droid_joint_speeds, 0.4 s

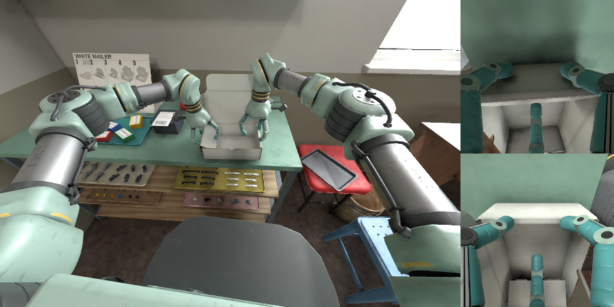R joints 96 5 -93 52 -120 112 35, 620 -34 85, 0 0 -100, -91 42 0, 67, tips 0 -42 146, 35 21 146, -36 21 147. L joints 94 33 -96 79 -113 93 54, 605 178 51, 10 -13 -99, 82 58 1, 70, tips 0 42 146, 36 -21 146, -38 -24 146. Torso joints 253. Base. Head 7 46. Camera 105 10 489, 69 8 -72, 12 -99 0

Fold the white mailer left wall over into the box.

[0.00, 0.00, 0.00, 0.00, 0.00, 0.00, 0.00, 0.49, 0.000, 0.000, 0.000, 0.003, 0.003, 0.002, 0.000, 0.000, 0.000, 0.03, -0.14, -0.12, -0.12, -0.08, 0.08, -0.02, 0.64, 0.000, -0.010, 0.001, -0.009, 0.006, 0.001, 0.009, 0.004, 0.000, 0.000, 0.000, 0.000, 0.000, 0.00, 0.00]
